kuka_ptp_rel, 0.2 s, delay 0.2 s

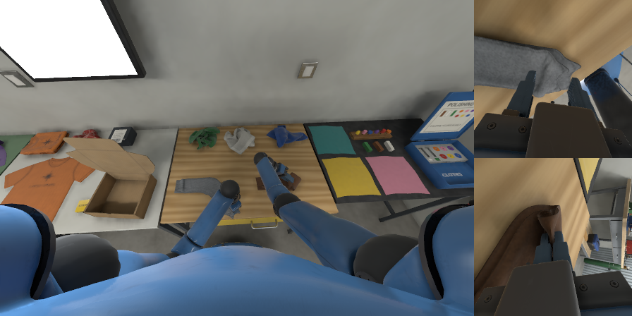R joints -11 26 46 -49 -104 36, 497 -302 834, -27 -80 -54, -26 -48 84, 7. L joints -35 -5 108 0 -103 -16, 343 28 841, 0 0 -100, -78 -63 0, 50. Torso joints 728. Base. Head 0 56. Camera 102 0 1642, 56 0 -83, 0 -100 0

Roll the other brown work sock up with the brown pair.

R: PTP_REL {A1 0.21, A2 -0.50, A3 1.31, A4 -0.18, A5 -0.37, A6 -0.74}
R: GRIP(26.1)
